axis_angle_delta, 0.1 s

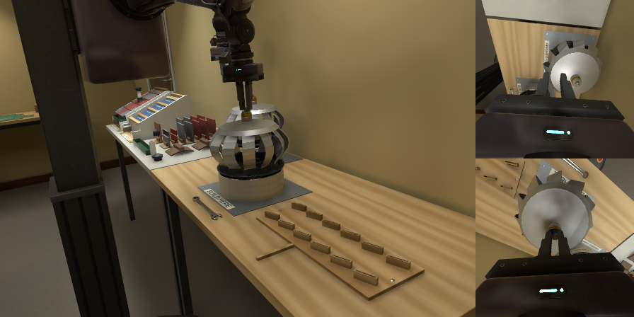R 383 23 1030, 0 0 -100, -58 82 0, 12. L 495 358 1089, 0 0 -100, 100 0 0, 22. Base. Camera -114 -897 1183, 42 86 -29, 88 -46 -8

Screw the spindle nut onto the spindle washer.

right position: 0.0 0.0 -0.1; rotation: 0.25 -0.60 0.76 0.1; gripper: 2.7
left position: 0.0 0.0 0.0; rotation: 0.98 0.15 0.08 0.1
base: 0.0 0.0 0.0
